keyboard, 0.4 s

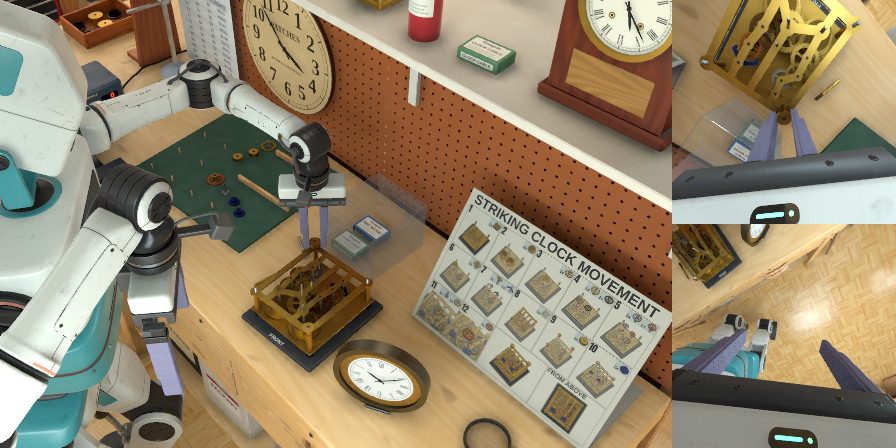R -222 787 582, 0 100 0, 10 0 -100, 128. L -59 1095 1065, 0 100 0, -100 0 -2, 24. Base. Camera 1199, -1 70 71, 100 1 0

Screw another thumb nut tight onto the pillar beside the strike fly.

L> e48 x9
